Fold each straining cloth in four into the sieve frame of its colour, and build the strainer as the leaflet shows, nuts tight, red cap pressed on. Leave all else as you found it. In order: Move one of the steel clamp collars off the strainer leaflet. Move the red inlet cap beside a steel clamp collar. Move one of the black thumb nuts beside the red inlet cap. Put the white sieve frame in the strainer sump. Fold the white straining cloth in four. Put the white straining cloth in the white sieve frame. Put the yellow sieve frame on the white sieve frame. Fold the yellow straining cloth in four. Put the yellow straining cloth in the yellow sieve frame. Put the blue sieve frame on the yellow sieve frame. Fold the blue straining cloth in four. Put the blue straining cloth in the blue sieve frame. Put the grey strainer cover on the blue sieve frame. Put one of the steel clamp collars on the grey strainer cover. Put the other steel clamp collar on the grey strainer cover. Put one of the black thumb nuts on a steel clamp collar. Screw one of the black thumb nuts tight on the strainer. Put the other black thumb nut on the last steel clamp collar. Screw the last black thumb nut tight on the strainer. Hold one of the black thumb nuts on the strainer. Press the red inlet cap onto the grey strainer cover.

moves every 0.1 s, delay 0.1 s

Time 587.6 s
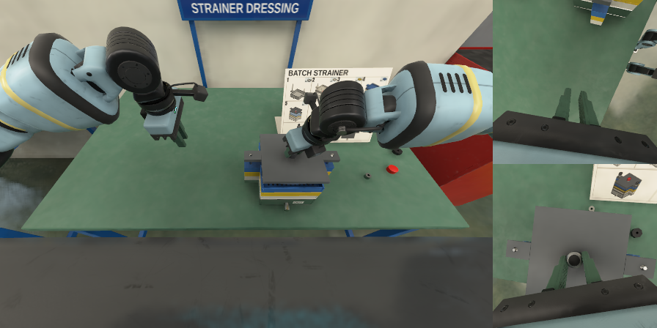C555 R537601330488594532594501534027e616537290 L458589330500599514500514401016e389551291 E500554

R501502500
R500501500500499499500
R500502499
R500502499500500500500
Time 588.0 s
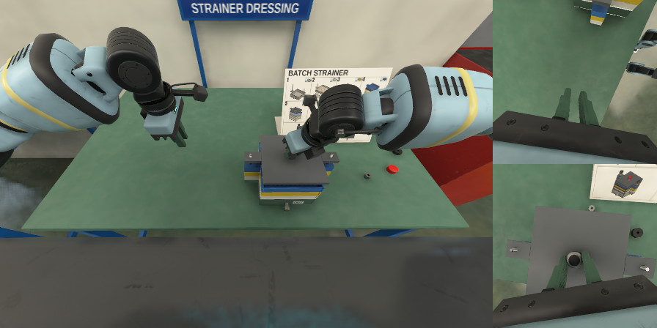C555 R536603330488594532594500534027e615538290 L458589330500599514500514401016e389551291 E500554

R500502500
hold
R500499500
hold
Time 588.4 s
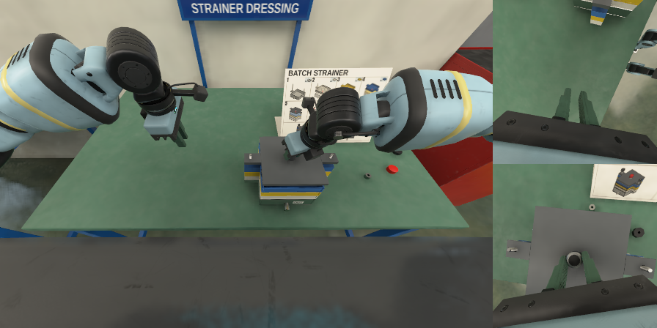C555 R537604330488594532594500534027e616538290 L458589330500599514500514401016e389551291 E500554

hold
R500499500
R500501500
R500502500
R500502499
R500501499
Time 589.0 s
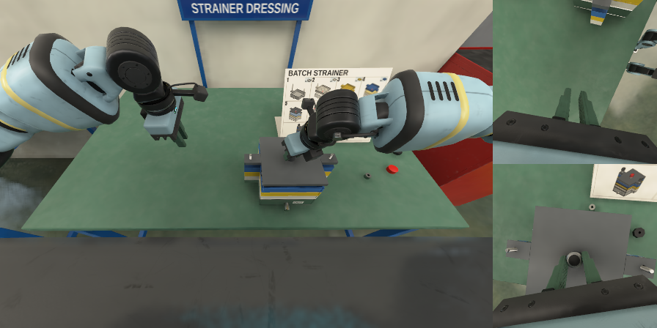C555 R537605330488594532594500534027e616539290 L458589330500599514500514401016e389551291 E500554

R500502499
R500502500
R500502500
R500501500
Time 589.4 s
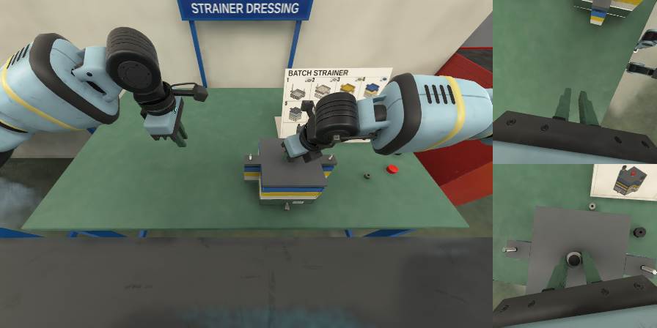C555 R537607330488594532594500534027e615540290 L458589330500599514500514401016e389551291 E500554

R500501500
R500502500
R500502499
R500501499
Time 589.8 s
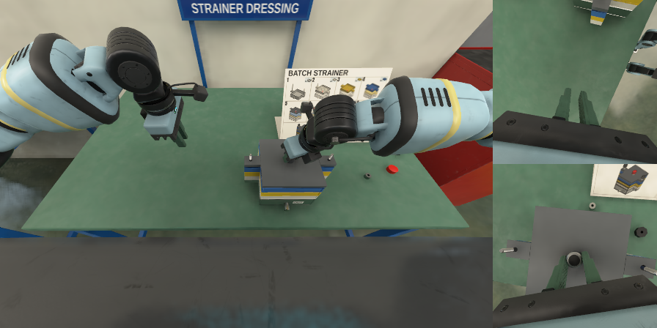C555 R537608330488594532594500534027e615540290 L458589330500599514500514401016e389551291 E500554

R500501500
R500502500
R500502500
R500502499
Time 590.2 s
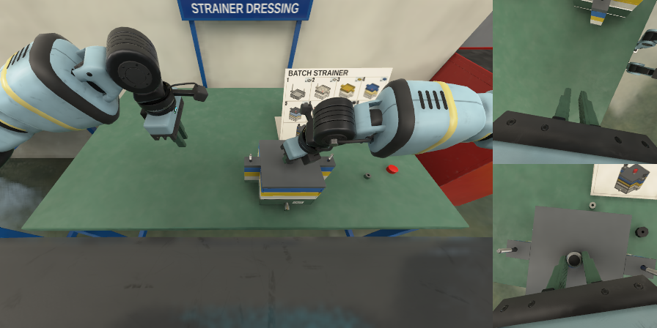C555 R537609330488594532594500534027e615541291 L458589330500599515500515401016e389551291 E500554

R500504499
R500499500
hold
hold
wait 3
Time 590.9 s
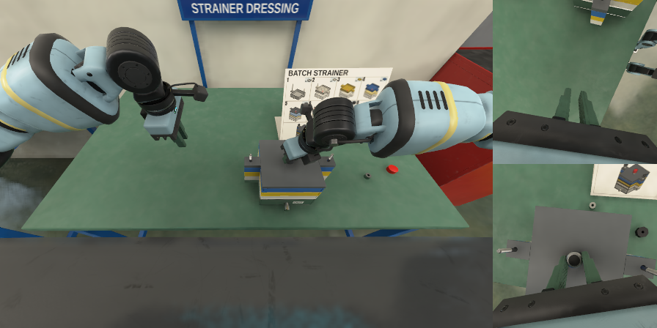C555 R537609330488594532594500534027e615541291 L458589330500599514500514401016e389551291 E500554

R500500500500500500517
hold
hold
hold
hold
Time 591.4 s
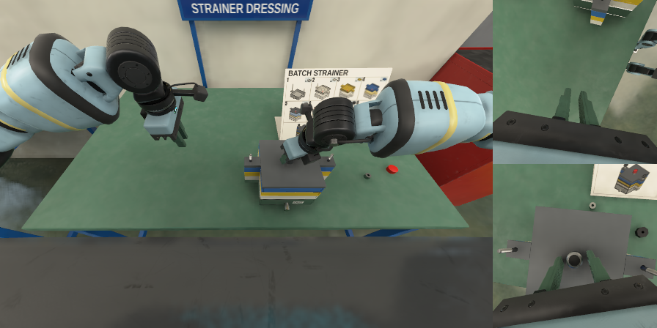C555 R537609330488594532594500534044e615541291 L458589330500599514500514401016e389551291 E500554

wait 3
R500495499
R500490498
R500484498499501500500
R501481500498502500500
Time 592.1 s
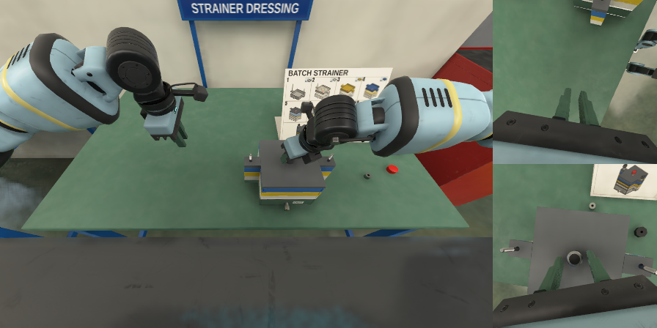C555 R537606330488594532594500534044e616539290 L458589330500599514500514401016e389551291 E500554

R502482507494505499500
R504486514491508498500
R504487518489510498500
R504488519489511498500
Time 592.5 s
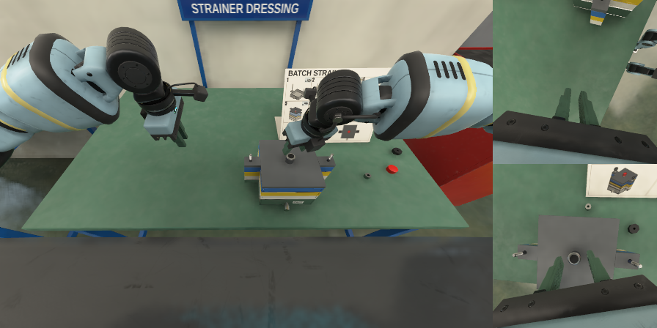C555 R538599334492597523597502525044e612536292 L458589330500599515500515401016e389551291 E500554

R505488519489511497500
R505488518489511497500
R503490515490509498500
R502492512492508499500
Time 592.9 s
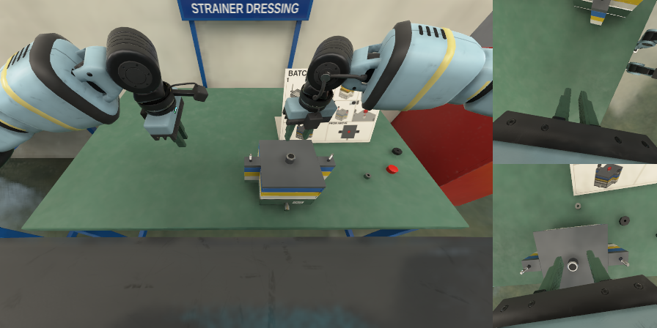C555 R540594341498600509599501510044e607534296 L458589330500599515500515401016e389551291 E500554

R502494509494506499500
R502496506497503499500e494495502
R501498503499501500500
R500500501
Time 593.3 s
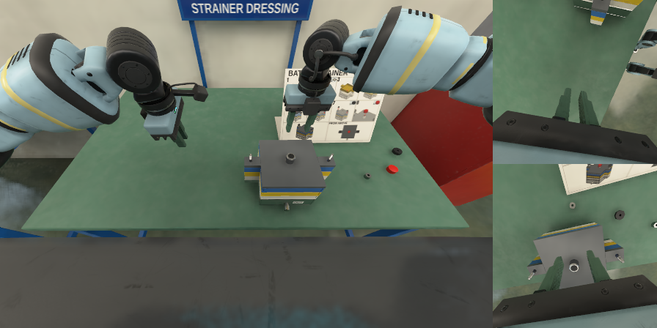C555 R541591345500600500600500501044e602532298 L458589330500599514500514401016e389551291 E500554

hold
hold
R501502505500500499497
R502503511501500499500
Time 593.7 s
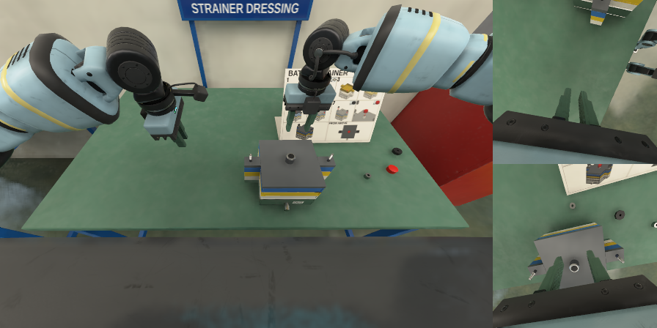C555 R541591345499600500600501501044e601533298 L458589330500599515500515401016e389551291 E500554

R502506517502500500500
R502508522503500500500
R503510527503500500500
R503511530504500500500
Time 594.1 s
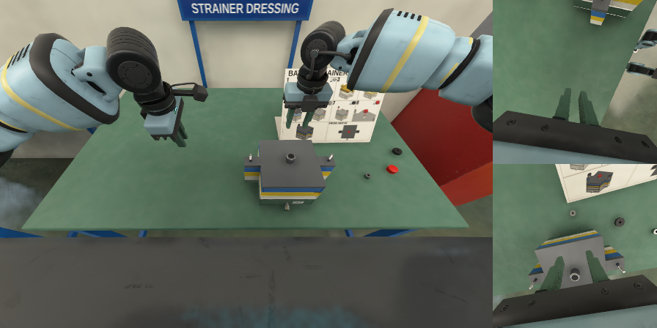C555 R542594353500600502600500501041e597535300 L458589330500599514500514401016e389551291 E500554

R503514529
R503517526503500500500
R502521521
R502525516502500500500
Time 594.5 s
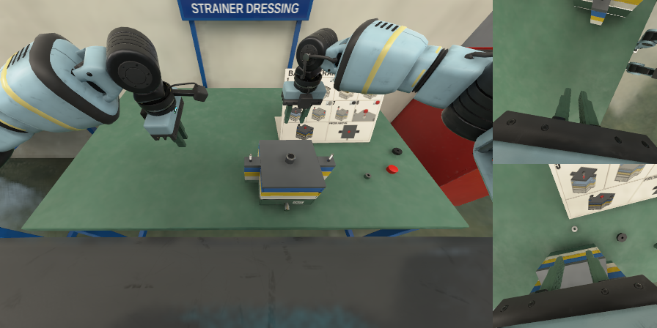C555 R543601365500600506600500501041e592540303 L458589330500599515500515401016e389551291 E500554

R502529512
R501531509
R501533507
R501532505
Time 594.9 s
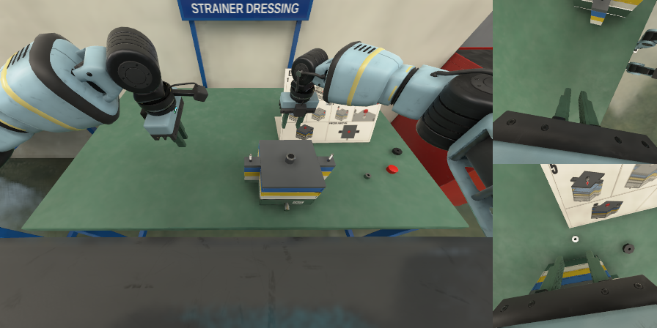C555 R544614370500600507600500501041e588548305 L458589330500599515500515401016e389551291 E500554

R500528503
R500522501
R500516500
R500510500
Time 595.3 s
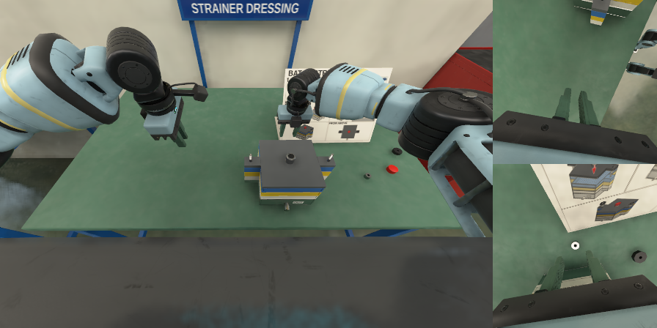C555 R544625371500600508600500501041e586553305 L458589330500599515500515401016e389551291 E500554

R500505500
hold
R500500500
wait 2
R500502500
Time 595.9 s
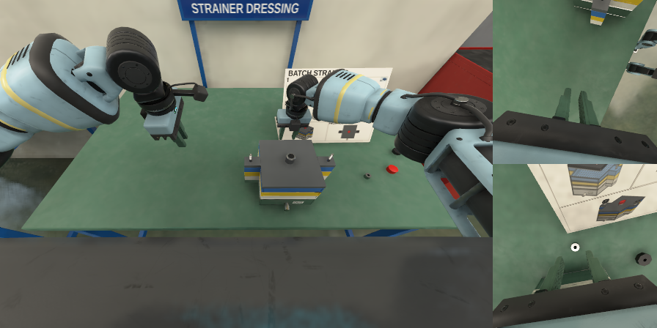C555 R544627371500600508600500501041e586554305 L458589330500599515500515401016e389551291 E500554

R500504500
R500506500
R500506500
R500506500
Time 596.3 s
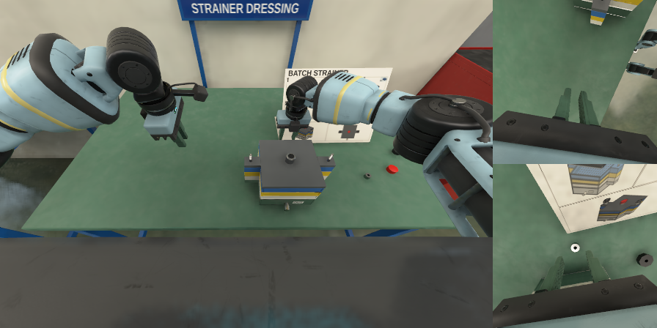C555 R544629371500600508600500501041e585555305 L458589330500599514500514401016e389551291 E500554

R500505500
R500505500
R500505500
R500506500
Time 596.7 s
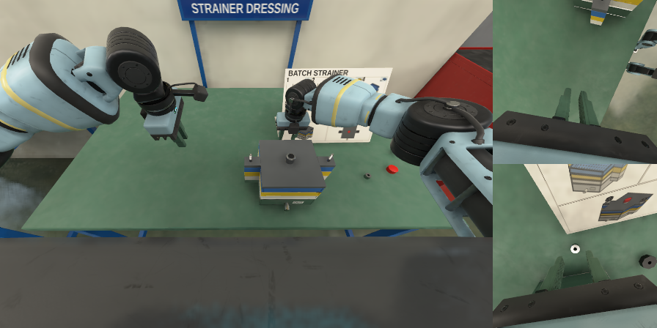C555 R544631371500600508600500501041e585556305 L458589330500599514500514401016e389551291 E500554

R500506500
R500505500
R500505500
R500506500
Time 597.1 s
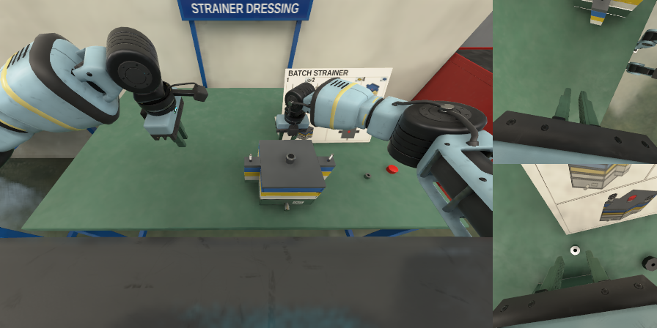C555 R544634371500600508600500501041e584557305 L458589330500599514500514401016e389551291 E500554

R500506500
R500505500
R500505500
R500505500
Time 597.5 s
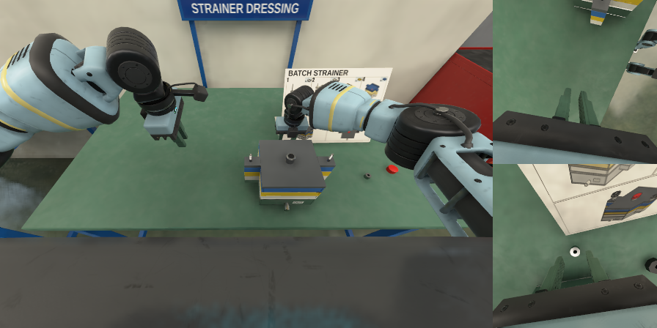C555 R544636371500600508600500501041e583559305 L458589330500599514500514401016e389551291 E500554

R500505500
R500505500
R500506500
R500506500
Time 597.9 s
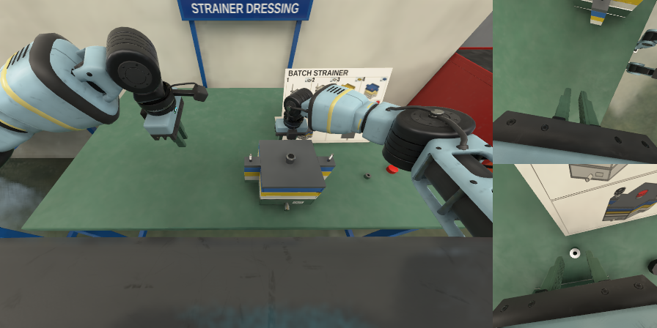C555 R544638371500600508600500501041e583560305 L458589330500599514500514401016e389551291 E500554

R500505500
R500505500
R500505500
R500505500
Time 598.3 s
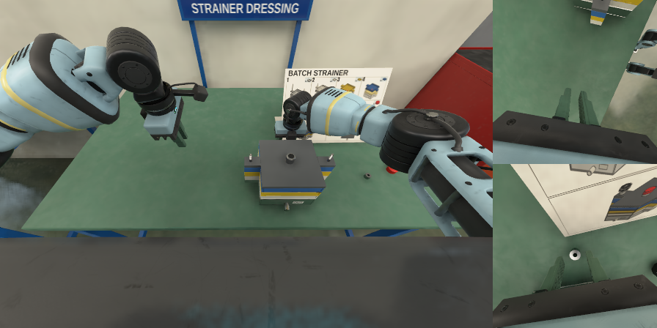C555 R544641371500600508600500501041e582561305 L458589330500599515500515401016e389551291 E500554

R500505500
R500506500
R500506500
R500505500
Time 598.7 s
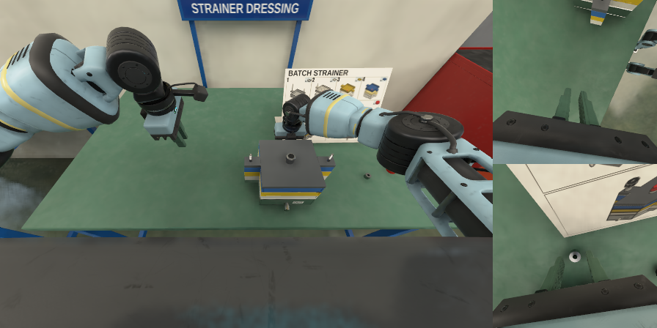C555 R544643371500600508600500501041e581563305 L458589330500599514500514401016e389551291 E500554

R500505500
R500505500
R500505500
R500503500
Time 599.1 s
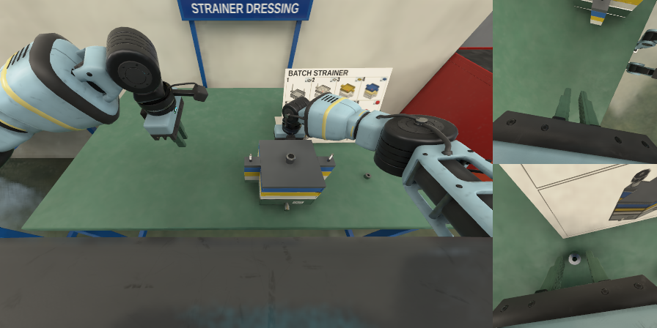C555 R544646371500600508600500501041e580565304 L458589330500599514500514401016e389551291 E500554

hold
hold
R500500500500500500493
hold
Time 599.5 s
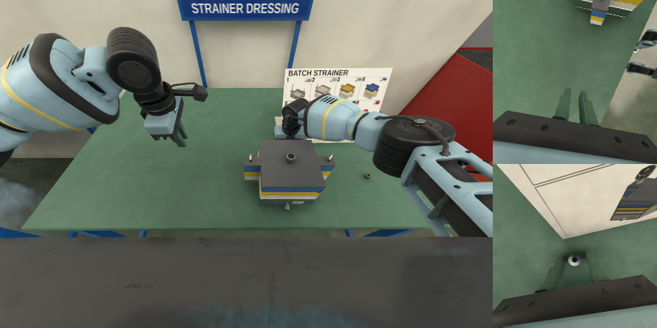C555 R544646371500600508600500501039e580565304 L458589330500599515500515401016e389551291 E500554

R500500500500500500493
hold
R500500500500500500493
hold
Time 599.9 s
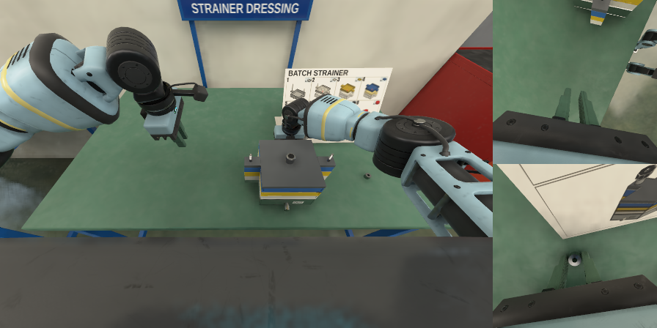C555 R544646371500600508600500501021e580565304 L458589330500599514500514401016e389551291 E500554

R500500500500500500493
hold
R500500500500500500493
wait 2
R500495500
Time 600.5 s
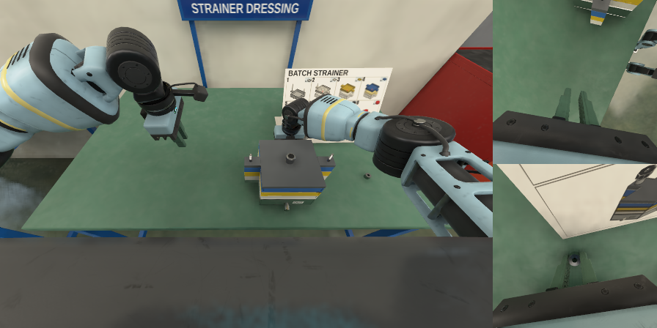C555 R544646371500600508600500501020e580565304 L458589330500599514500514401016e389551291 E500554

R500489500
R500482501
R500478500
R500472500e509481500
